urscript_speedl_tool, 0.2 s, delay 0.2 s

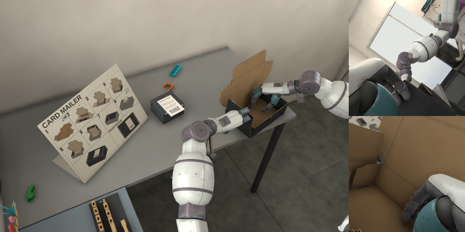R 408 1053 997, -30 96 -2, -85 -25 47, 24, tips 21 36 153, 30 80 154, 6 80 154. L 261 966 819, 38 71 59, -78 59 -21, 53, tips 22 -21 153, 30 -94 155, 5 -94 154. Base. Camera 1081, 0 75 66, 100 0 0

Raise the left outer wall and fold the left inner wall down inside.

speedl(in_tool([0.000, 0.000, 0.000, 0.00, 0.00, 0.00]), a=5) # right
rq_move(181) # right
set_thumb([0.000, 0.000, 0.000]) # right
set_index([0.000, 0.000, 0.000]) # right
set_middle([0.000, 0.000, 0.000]) # right
speedl(in_tool([-0.060, -0.075, 0.130, -0.31, 0.47, -0.53]), a=5) # left
rq_move(141) # left
set_thumb([0.000, 0.000, 0.000]) # left
set_index([0.000, 0.000, 0.000]) # left
set_middle([0.000, 0.000, 0.000]) # left
set_base([0.000, 0.000, 0.00])
